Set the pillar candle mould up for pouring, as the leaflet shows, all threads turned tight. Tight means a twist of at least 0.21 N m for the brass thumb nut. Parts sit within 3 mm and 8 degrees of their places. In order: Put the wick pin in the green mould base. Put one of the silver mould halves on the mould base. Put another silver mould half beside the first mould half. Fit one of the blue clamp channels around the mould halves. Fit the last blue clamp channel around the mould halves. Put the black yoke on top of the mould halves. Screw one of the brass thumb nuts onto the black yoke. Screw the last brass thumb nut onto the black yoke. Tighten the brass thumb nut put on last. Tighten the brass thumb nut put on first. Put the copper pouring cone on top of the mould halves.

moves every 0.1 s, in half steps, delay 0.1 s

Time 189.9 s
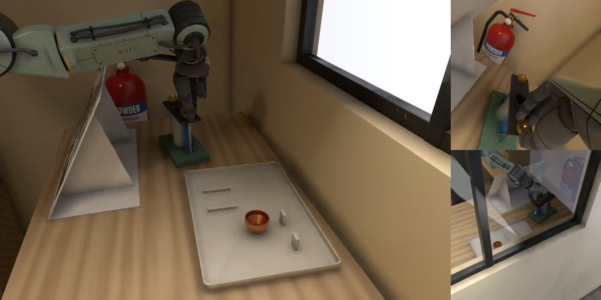C530 R478584451499600500496500600014t512539647i533571650m507574649r487551568e403529393

R502498501499514498500
R502500501499542498500t517534486
R502500501501552498500
R502498499501534498500
Rt519535486i495482493
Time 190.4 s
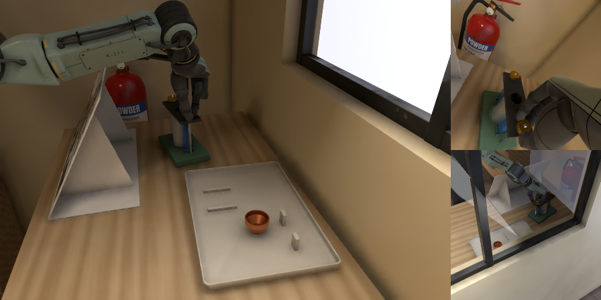C530 R478584451500600501522499597015t512538647i532571650m507574649r487552567e395535391

hold
Rt520535485i495481492
R500500500500512500500
R500500500498540499500
R496500501498552501500t518535485i494477491m500488494
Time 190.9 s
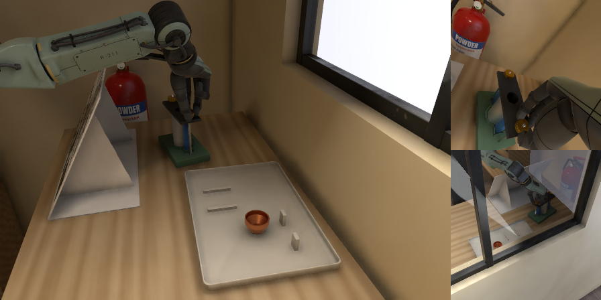C530 R479584451500600500532499595013t515538647i533574650m507568647r487552567e392537391

R494500500500534500500t519535485i494477491m500491496
Ri494476490
hold
hold
R491494503t510524492i498483495m500494498
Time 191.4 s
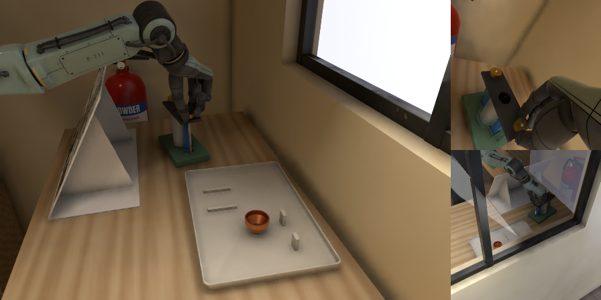C530 R479583450500600501550499587015t519538648i530575651m507568647r487552567e389539390

R491486503t502506499i500496499m500499500
R493478504t499500500i501500500m500501500
R494472505t499500499i500500499m500501499
R495474503t499499500i500501500m500502500
R498482499t500496500i500504500m500506501r500498504
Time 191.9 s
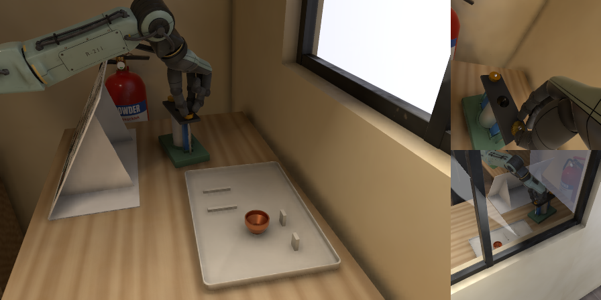C530 R478579451501600500550499586016t519537648i530576650m507569647r487552567e389539391

R500490500t500494501i500506500m500510502r500497507
R502496501t501491501i500508500m501513502r500497508
R500498500i500506499r500499507
Rt500496500r500500505
Rt500499500m500502500r500500504
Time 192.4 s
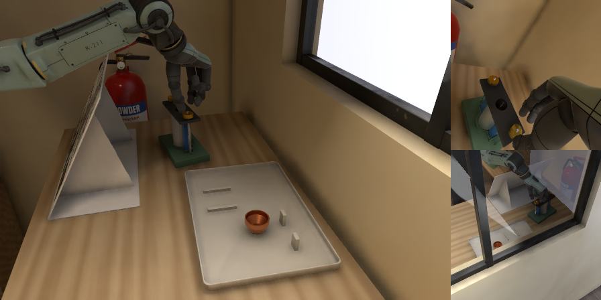C530 R478577451500600500550500586037t519528649i530584650m508583650r487548577e389539391

Rr500500502
R498498506500496500500
R483492535500472500500
R467486567500446500500
R460484582498436499500
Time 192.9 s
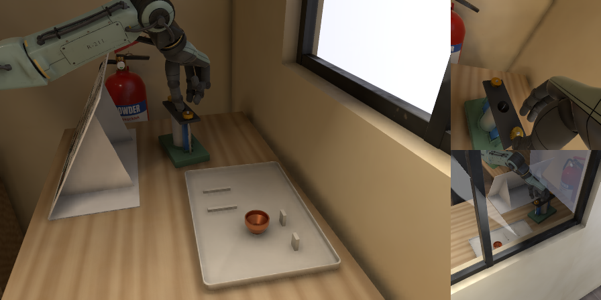C530 R476576456500600500537500593038t519527649i530585650m508584650r487548579e393536394

R460482584499434502500
R460484582499434502500
R465488573502438501500
R476504551502446501500
R484522531499454502500
